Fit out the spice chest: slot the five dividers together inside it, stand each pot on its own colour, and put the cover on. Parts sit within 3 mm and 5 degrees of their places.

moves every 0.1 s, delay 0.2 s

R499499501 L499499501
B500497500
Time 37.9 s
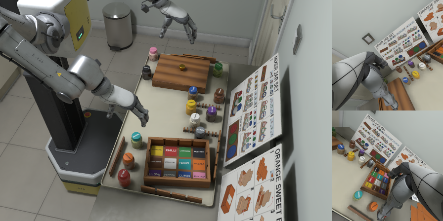C550 R467715423500600501599500484104t509490633i525612635m507613635r489613631e373612430 L510696507500600500401500516104t509510633i525388635m506387635r489387631e500649597

B500490500
B499480500
B498470500
B498460500
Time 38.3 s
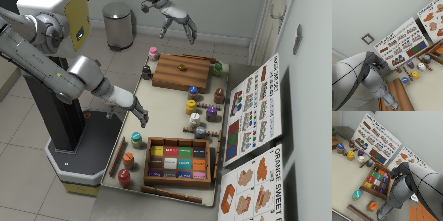C550 R467714420500600500599500484104t509490633i525612635m507613635r489613631e372612426 L510696504500600500401500516104t509510633i525388635m506387635r489387631e499649593

B498453500
B498447501
B498442501
B498439500
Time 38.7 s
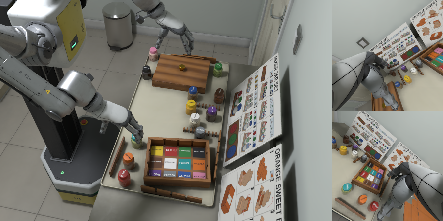C550 R463715401500600501599500484104t509490633i525612635m507613635r489613631e368612407 L506696484500600500401500516104t509510633i525388635m506387635r489387631e495649574

B497439500
B497439500
B498441500
L499499503 B498446500
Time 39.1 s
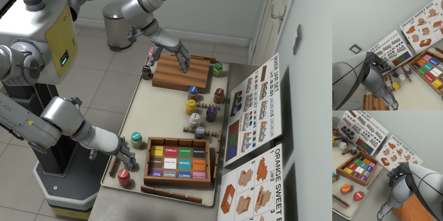C550 R458715376500600501599500484104t509490633i525612635m507613635r489613631e363612382 L501696459500600500401500516104t509510633i525388635m506387635r489387631e490649549

B498453500
B498460500
B499469500
B499479500
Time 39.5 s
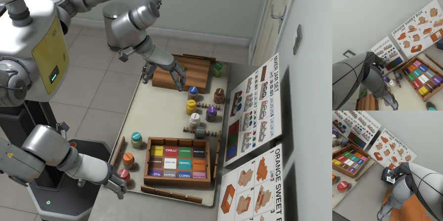C550 R454715355500600501599500484104t509490633i525612635m507613635r489613631e359612363 L496696439500600500401500516104t509510633i525388635m506387635r489387631e486649530

B500489500
hold
hold
hold
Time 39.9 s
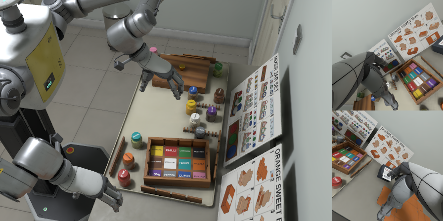C550 R452715350500600501599500484104t509490633i525612635m507613635r489613631e358612357 L495696433500600500401500516104t509510633i525388635m506387635r489387631e485649525

R498499500
hold
hold
hold
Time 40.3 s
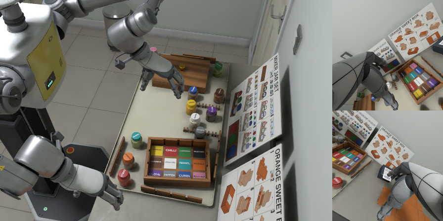C550 R453715350500600501599500484104t509490633i525612635m507613635r489613631e358612357 L495696434500600500401500516104t509510633i525388635m506387635r489387631e485649524

hold
hold
hold
hold
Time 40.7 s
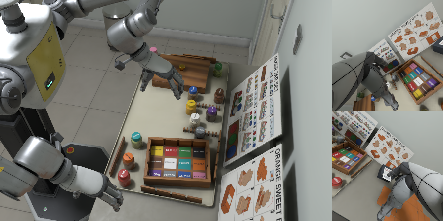C550 R453715351500600501599500484104t509490633i525612635m507613635r489613631e358612357 L496696434500600500401500516104t509510633i525388635m506387635r489387631e485649524

Ri498500500m499491500r500498500
Ri496500500m498468493r499474500
Ri493500500m499444471r499442481
Ri494500499m501449453r500437454
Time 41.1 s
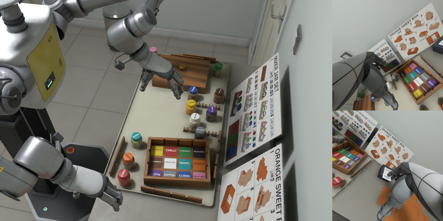C550 R453715350500600501599500484100t509490633i523612635m505600634r488606632e358612357 L495696434500600500401500516104t509510633i525388635m506387635r489387631e485649524

Rm502470455r501462446
Ri498502499r502487464
Rm500497490
Rm500499497r501499493
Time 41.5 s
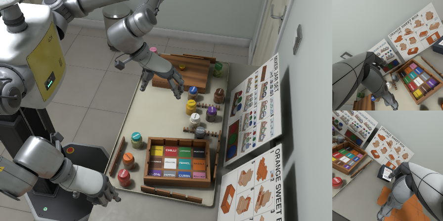C550 R453715350500600501599500484072t509490633i517608636m506548583r489544578e358612357 L495696434500600500401500516104t509510633i525388635m506387635r489387631e485649524

Rt501504501i500499500r500501495
R499498501t501507501i500495501
R499497501t502510501i500493500
Rt502510500i500494499
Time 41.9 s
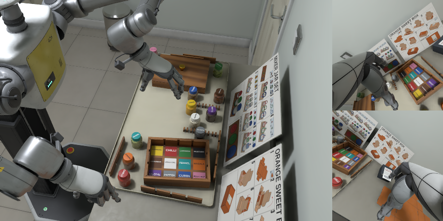C550 R453715350500600501599500484066t509494634i517604637m506547580r489544571e358612357 L495696434500600500401500516104t509510633i525388635m506387635r489387631e485649524

Rt502509500
Rt502509500i500495499
Rt502510500i500493500
Rt502510500i500490500
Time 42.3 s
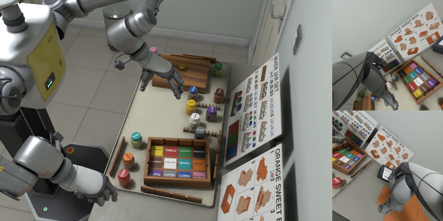C550 R453714350500600501599500484050t511506634i517597636m506547580r489544571e358612357 L495696434500600500401500516104t509510633i525388635m506387635r489387631e485649524

Rt502509500i500489500
R498498502t502509500i500489500
R497497503t502508500i500489500
Rt501507500i499489500
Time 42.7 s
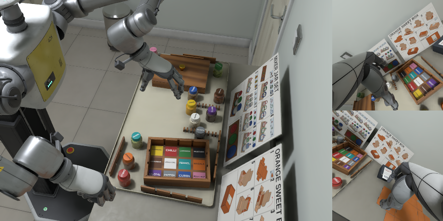C550 R453714350500600501599500484032t513518634i517584636m506547580r489544571e358612357 L495696434500600500401500516104t509510633i525388635m506387635r489387631e485649524

Rt501507500i499489500
Rt501508500i500489500
Rt501509500i500494500
R500499501t500501500i501496499
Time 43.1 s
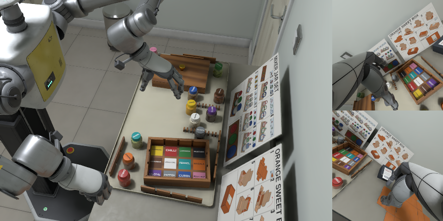C550 R452714351500600501599500484016t515527634i516571636m506547580r489544571e357612357 L495696434500600500401500516104t509510633i525388635m506387635r489387631e485649524

R502498502501500498500t501513496i503484495m500500498r500500498
R508495504502500494500t500501500i500498500m500501500r500499500
R517492507504499489500t500502501m500500501
R525489508506499485500t499501500i499501500m500500501r500500501
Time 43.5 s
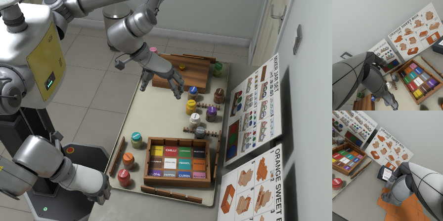C550 R454713351503600502599497484000t516537633i518559633m507547579r489544570e357613356 L495696434500600500401500516104t509510633i525388635m506387635r489387631e485649524

R531487508507500481500t500500501i499503500
R536485508507502479500e496539467
R539484508508504479500t500499501e500547463
R539488506507506481500e507555461
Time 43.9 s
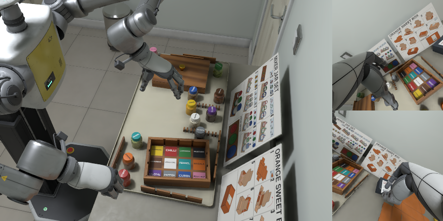C550 R468708355528595512595474483005t516534634i517565635m507547580r489543571e353625344 L495696434500600500401500516104t509510633i525388635m506387635r489387631e485649524

R539493509507507484500e516561461
R538502514506507489500e527562465
R536511521505505495500e537562470
R531521526502504502500e544557477
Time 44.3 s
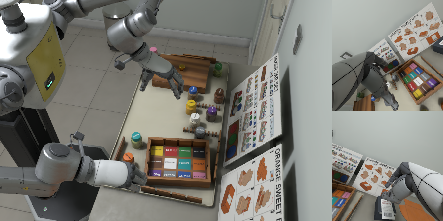C550 R486705358549585518586457471006t516535635i517566635m507547580r489543571e359648330 L495696434500600500401500516104t509510633i525388635m506387635r489387631e485649524

R521530527498504510500e547544485
R508537527494503517500e546531492
R498539527491500520500e544523497
R492536527489497521500e542516500
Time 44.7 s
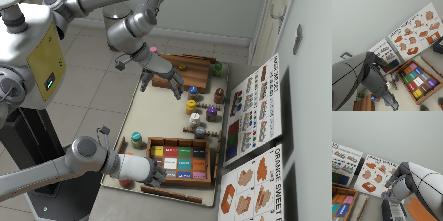C550 R495717368539591515588468466006t516535635i517566635m507547580r489543571e377666323 L496696434500600500401500516104t509510633i525388635m506387635r489387631e485649524

R489529525489495519500e537510502
R488521521491494516500e532506505
R490514515493495512500e522502503
R493507509495497507500e514501502
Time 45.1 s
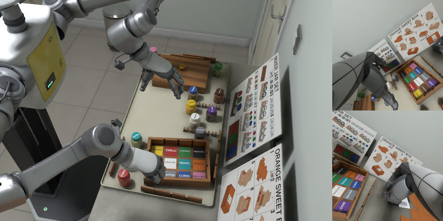C550 R490731377513599503596488476006t516535635i517566635m507547580r489543571e391671324 L496696434500600500401500516104t509510633i525388635m506387635r489387631e485649524

R496502504e507502501
hold
R499499501
hold
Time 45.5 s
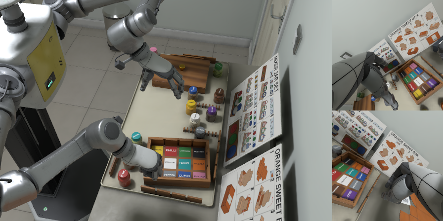C550 R488733379506600498597493479006t516535635i517566635m507547580r489543571e395671324 L495696434500600500401500516104t509510633i525388635m506387635r489387631e485649524

R502499504 L499499504
R514502513 L500500516
R528505524 L501502531
R540511535500500501500 L503511548
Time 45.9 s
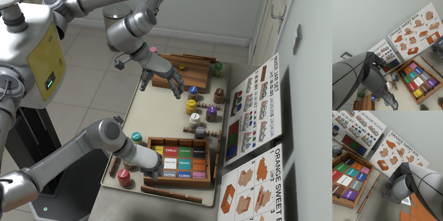C550 R490733381507600499597493479006t516535635i517566635m507547580r489543571e398673325 L495696436500600500401500516104t509510633i525388635m506387635r489387631e485649526

R547515541 L503522559
R549517543e563525530 L502528564
R549518542 L501528563
R548518541 L500528562
